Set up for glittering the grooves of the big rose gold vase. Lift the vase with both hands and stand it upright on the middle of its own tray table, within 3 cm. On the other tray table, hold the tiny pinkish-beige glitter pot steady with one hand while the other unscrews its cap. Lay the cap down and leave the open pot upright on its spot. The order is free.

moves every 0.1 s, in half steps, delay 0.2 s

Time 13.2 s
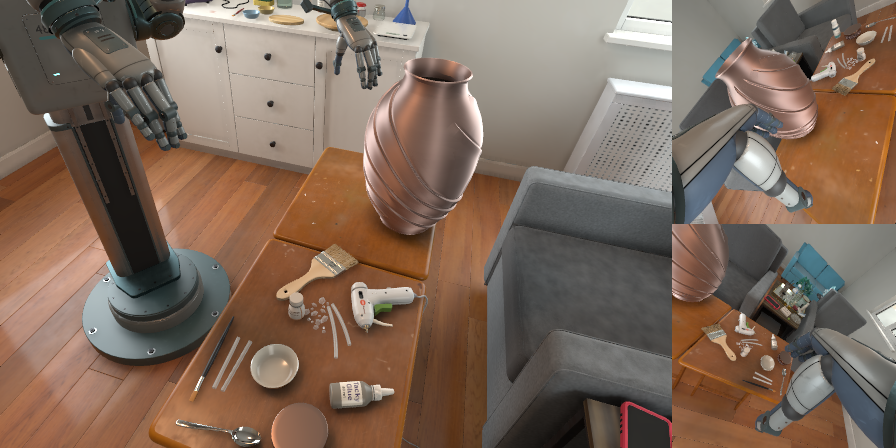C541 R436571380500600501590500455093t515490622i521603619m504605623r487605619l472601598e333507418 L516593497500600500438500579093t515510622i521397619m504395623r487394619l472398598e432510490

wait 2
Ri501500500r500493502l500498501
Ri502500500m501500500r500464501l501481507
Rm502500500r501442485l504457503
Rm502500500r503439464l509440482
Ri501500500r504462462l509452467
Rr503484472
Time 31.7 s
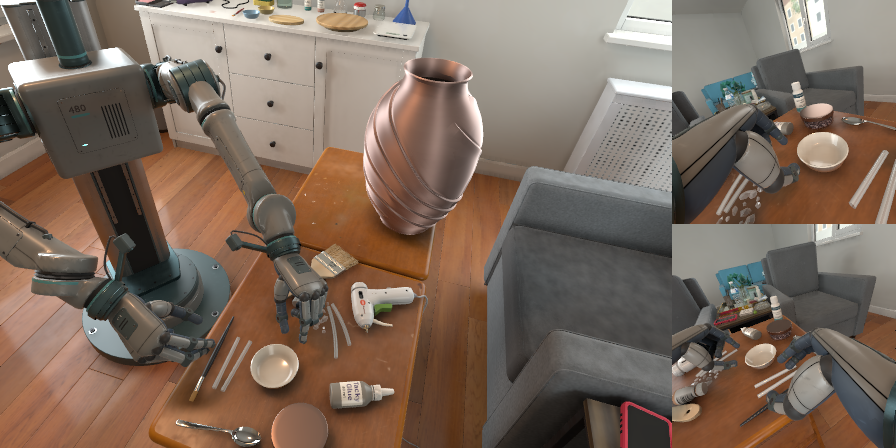C541 R450647346566566536547500412043t515519622i524577623m506576622r491531579l482532570e335587387 L489653350498586448428535561015t515477622i515429623m507464587r491469578l482468570e430588456

L501488504524478470500e486500493
L505486515526476476500e493500495
L510486527527474482500e500500500
L512488538528472488500e502498502
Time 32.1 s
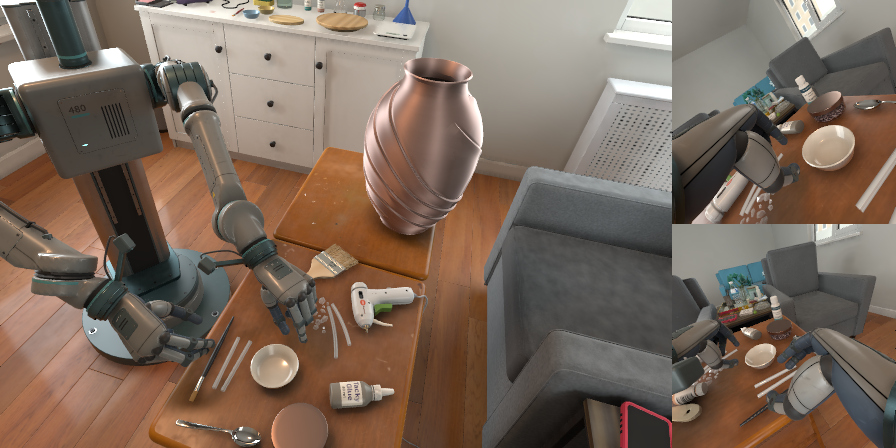C541 R450647346566566536547500412043t515519622i524577623m506576622r491531579l482532570e335587387 L489652349523590464429541557015t515477622i515429623m507464587r491469578l482468570e426588455

L509492545529474494500
L506494546531478500500
L499496545529482502500
L495496544529484504500
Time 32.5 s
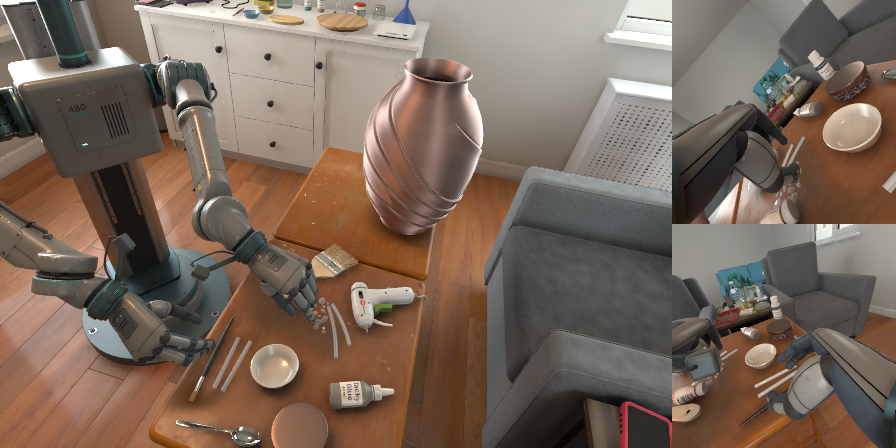C541 R450647346566566536547500412043t515519622i524577623m506576622r491531579l482532570e335587387 L491649358536593488422537551015t515477622i515429623m507464587r491469578l482468570e426587455

L492494540528488506500
L491496535524490507500
L491496526520494506500e507504503
L490498520515496505500e507504503
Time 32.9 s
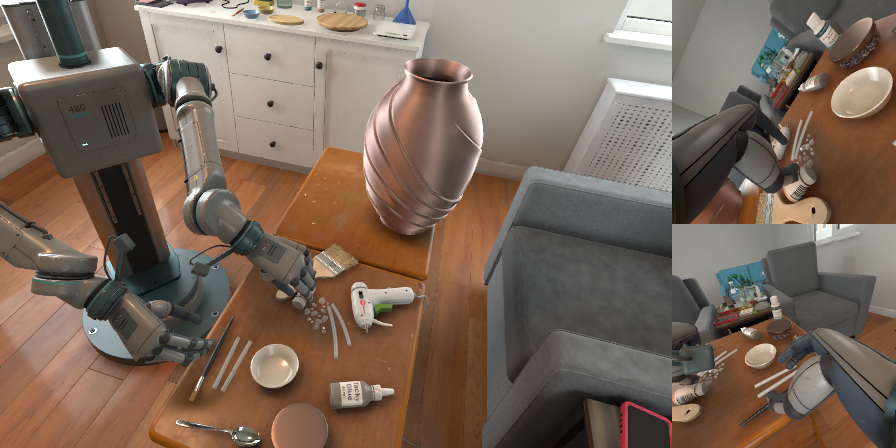C541 R450647346566566536547500412043t515519622i524577623m506576622r491531579l482532570e335587387 L490649368533594513415523548015t515477622i515429623m507464587r491469578l482468570e427587455

L495498513509496504500
L497498507505498503500
L498500502
hold
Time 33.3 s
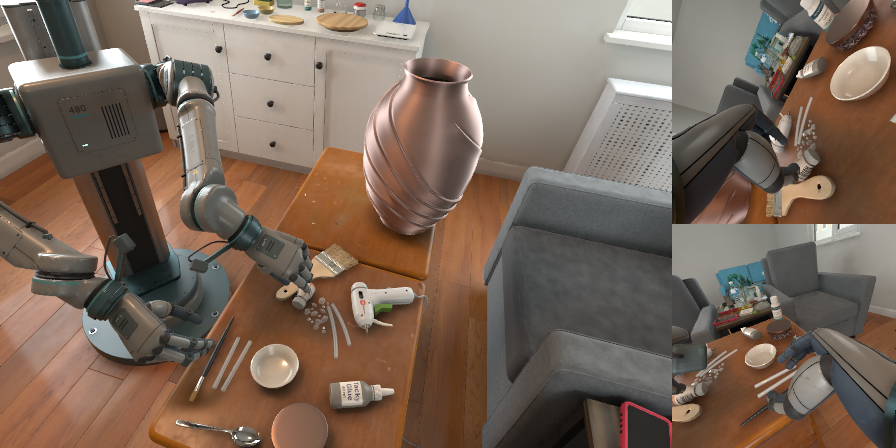C541 R450647346566566536547500412043t515519622i524577623m506576622r491531579l482532570e335587387 L488648373528593525413514547015t515477622i515429623m507464587r491469578l482468570e428587456

hold
L502504500
L502512498
L504524497
L505532495
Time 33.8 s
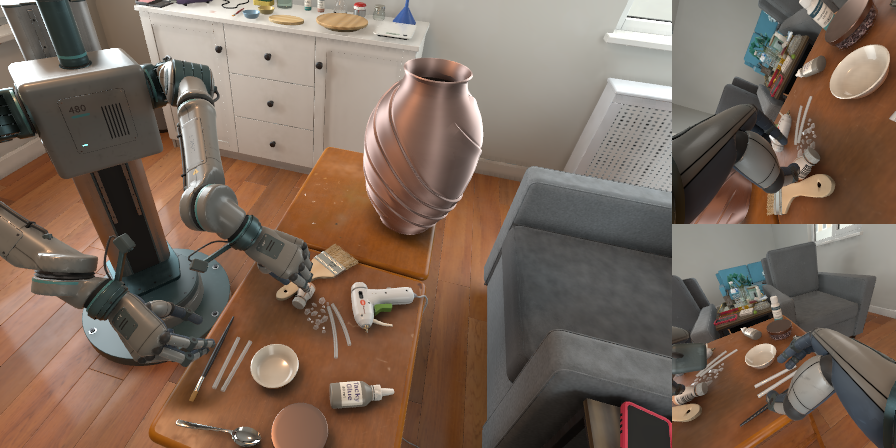C541 R450647346566566536547500412043t515519622i524577623m506576622r491531579l482532570e335587387 L488648374528593525413514547015t515477622i515429623m507464587r491469578l482468570e428587456

L505534495
L505530497502500498500
L504524497
L500522498
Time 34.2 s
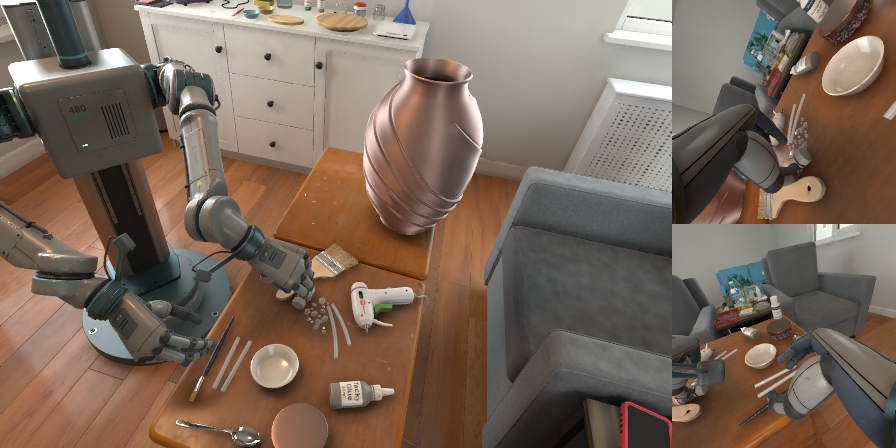C541 R450647346566566536547500412043t515519622i524577623m506576622r491531579l482532570e335587387 L489653373528593525413514547015t515477622i515429623m507464587r491469578l482468570e428592454

L500518500
L500516502
L500510500
L500506500
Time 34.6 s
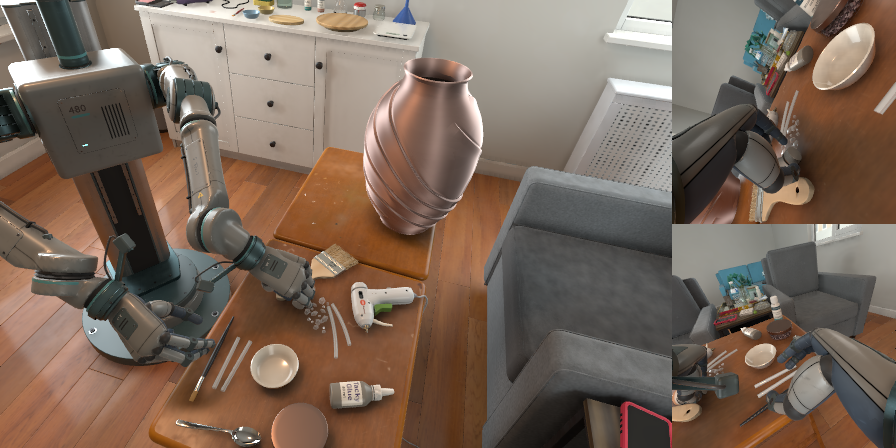C541 R450647346566566536547500412043t515519622i524577623m506576622r491531579l482532570e335587387 L489659372529592526413514547015t515477622i515429623m507464587r491469578l482468570e428595453

hold
hold
hold
Lt500495500i500501500
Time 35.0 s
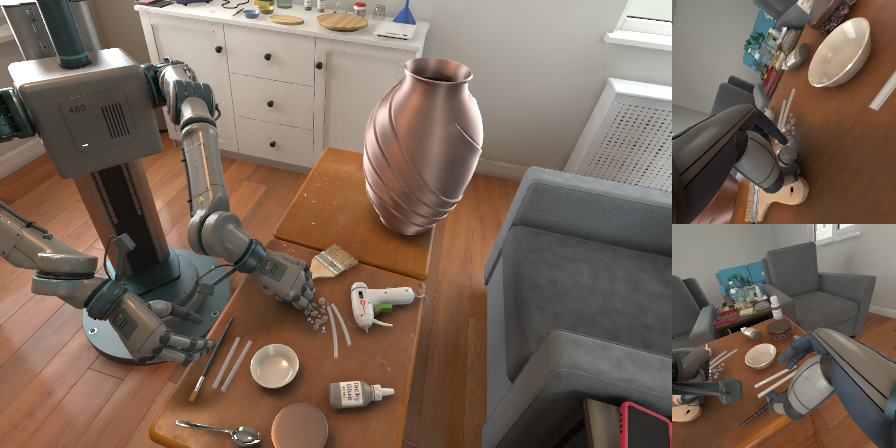C541 R450647346566566536547500412043t515519622i524577623m506576622r491531579l482532570e335587387 L489661372529592526413514547015t515477622i515429623m507464587r491469578l482468570e428596453

hold
Lt500495500
Lt500496500
Lt500496500
Lt500496500i500495500
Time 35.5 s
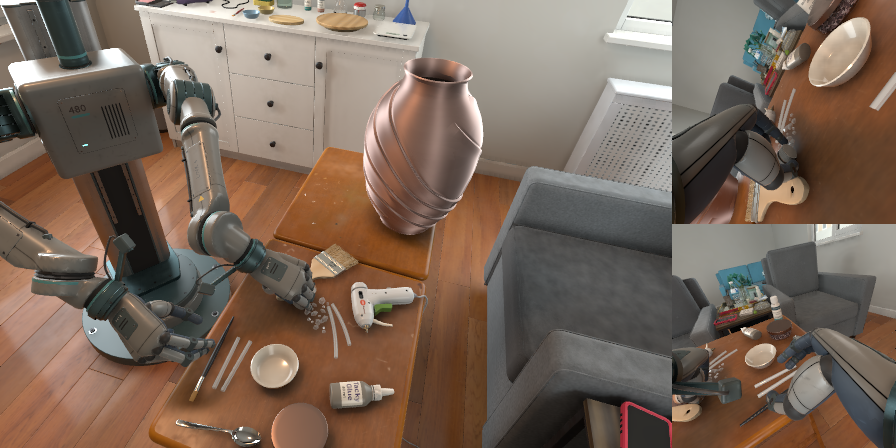C541 R450647346566566536547500412043t515519622i524577623m506576622r491531579l482532570e335587387 L489661372529592526413514547010t515472622i515430623m507464587r491469578l482468570e428596453

Lt500496500
Lt500496500
Lt500496500i500497500
hold
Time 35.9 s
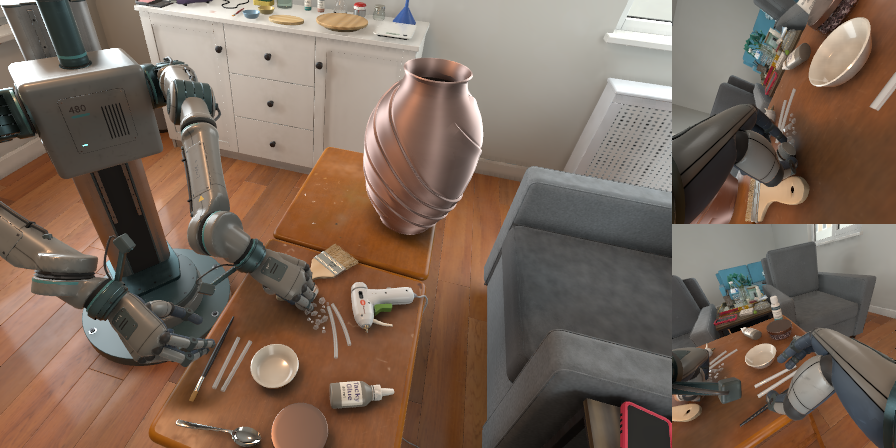C541 R450647346566566536547500412043t515519622i524577623m506576622r491531579l482532570e335587387 L489661372529592526413514547007t515467622i515426623m507464587r491469578l482468570e428596453

Lt500497500
hold
Lt500497500
Lt500497500
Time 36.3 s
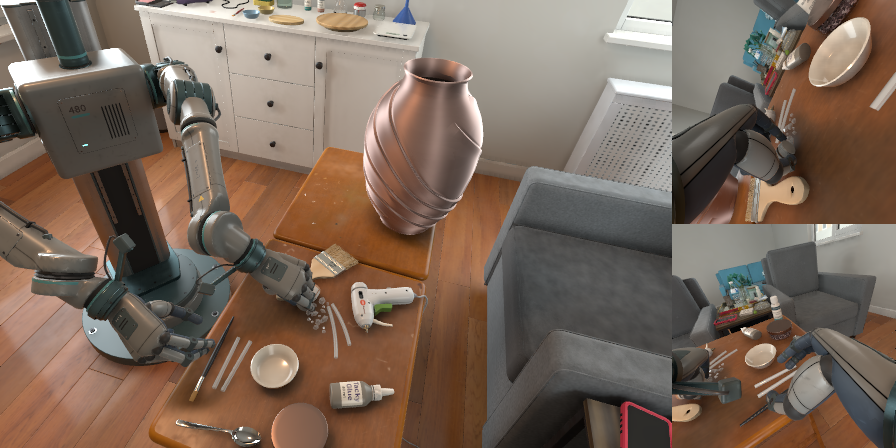C541 R450647346566566536547500412043t515519622i524577623m506576622r491531579l482532570e335587387 L489661372529592526413514547004t515463622i516423623m507464587r491469578l482468570e428596453

Lt500499500
Lt500495497i500508500m500500499r500500498l501500499
Lt501487494i501517499m500502496r500501496l501500497
Lt502481491i502522497l502501496
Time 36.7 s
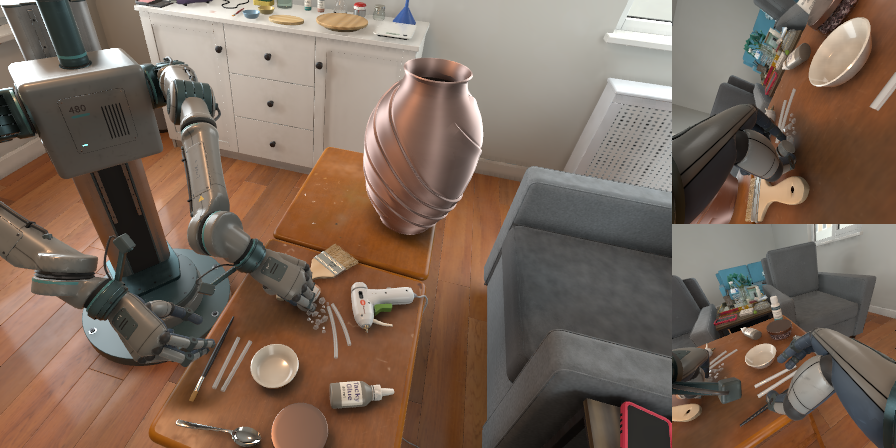C541 R450647346566566536547500412043t515519622i524577623m506576622r491531579l482532570e335587387 L489661372529592526413514547003t515462622i515423623m507464587r491469578l482468570e428596453

Lm500502496r500501496l502501496
Lt502480492i502522496m500502496r500501496l502500496
Lt502481492m500502496r500501496l501500496
Li503522496m500502496r500501496l501501496
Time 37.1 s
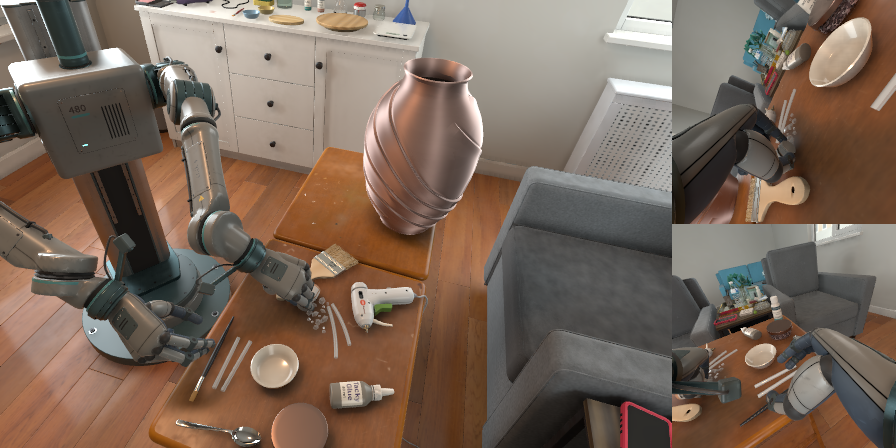C541 R450647346566566536547500412043t515519622i524577623m506576622r491531579l482532570e335587387 L489660372529592526413514547000t515460621i515426623m507465583r492470574l483469565e428596453

Lm500501496r500501496l501501496
L500498500498500502500m500501496r500501496l501500497
L500494500495502503500m500501496r500501496l500500498
L502484502489502506500m500501496r500501496l500500498
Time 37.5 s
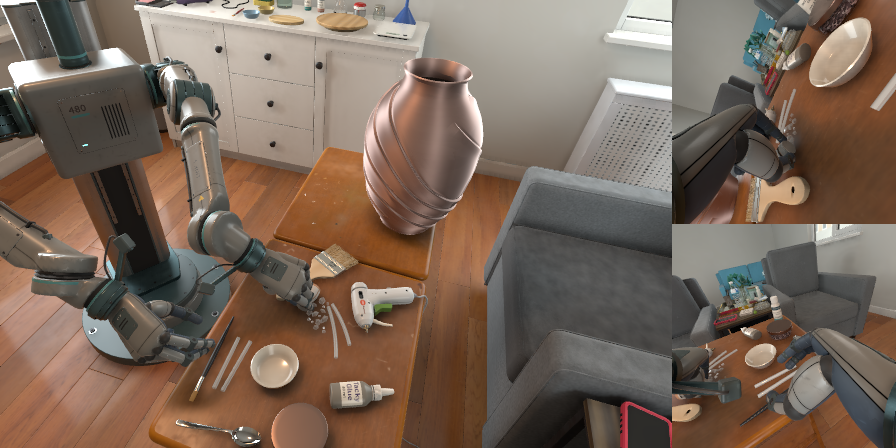C541 R450647346566566536547500412043t515519622i524577623m506576622r491531579l482532570e335587387 L489660372529592525413514547000t515460621i515426623m507466580r492471570l484470560e428596453

L503472504480502510500m500501496r500500496l500499498
L501468504474502514500m500501496
L500472502471504516500m500501496r500500497e525444540
L502478502467504517500m500501496r500499497e529452541
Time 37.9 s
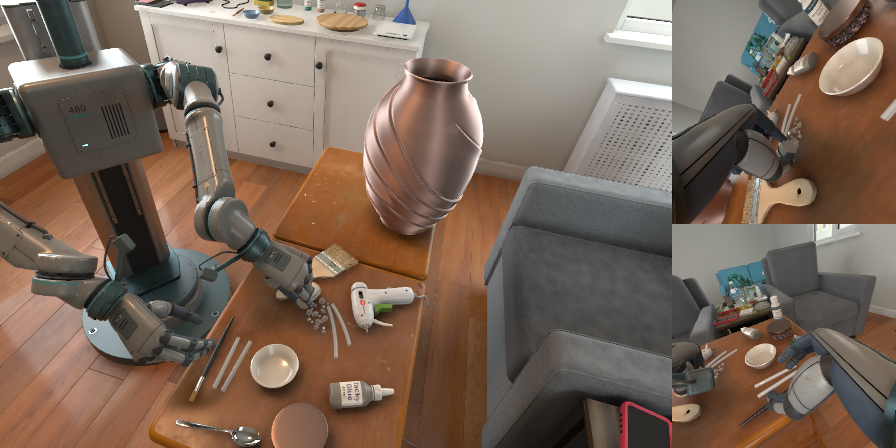C541 R450647346566566536547500412043t515519622i524577623m506576622r491531579l482532570e335587387 L490657372524595517413514547000t515461621i515426623m507467576r492472566l483470557e430589456

L502484502467504517500
L500486502469504519500m500500497
L500486500469502519500
L502488500469502517500
